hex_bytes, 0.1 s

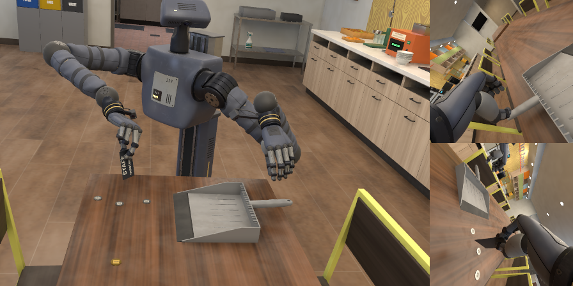R -203 543 1115, 2 79 -61, 80 -38 -46, 0, tips 16 39 124, 25 48 125, 7 50 125, -10 43 56, -22 42 51. L 222 519 1044, 19 95 -25, -8 27 96, 43, tips 15 -18 124, 21 -76 125, 4 -76 125, -12 -76 122, -27 -79 109. Camera 661, 4 39 92, 99 -11 0

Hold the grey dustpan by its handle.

8058088098118017E7FFF80080080080080080080080080080080080080080080080E8208908008008008BA800800800800800800800800800800800800800800800
